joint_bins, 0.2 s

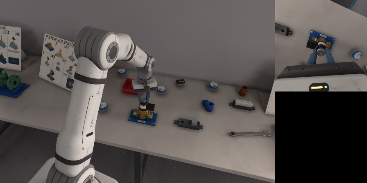R joints 4 26 106 0 48 -38, 567 -31 142, 0 0 -100, -57 82 0, 29. Torso joints 536. Base. Camera -113 -298 849, 68 30 -67, 41 -91 1

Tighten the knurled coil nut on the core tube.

128 128 128 128 128 133 0 128 128 128 128
